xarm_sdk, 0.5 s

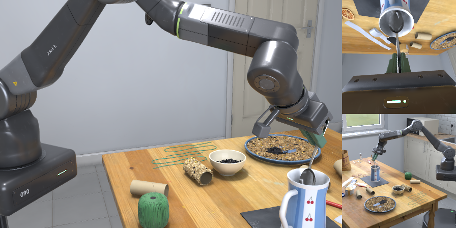R 806 177 236, 33 57 -75, -87 50 0, 9. Camera 899 -644 534, -46 84 -29, 88 47 -2
arm.set_servo_cartesian([806.0, 177.2, 236.2, -179.9, 41.3, -120.0])
arm.set_gripper_position(66)

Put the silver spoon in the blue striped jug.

arm.set_servo_cartesian([801.9, 171.0, 157.6, -179.9, 41.2, -120.0])
arm.set_gripper_position(0)
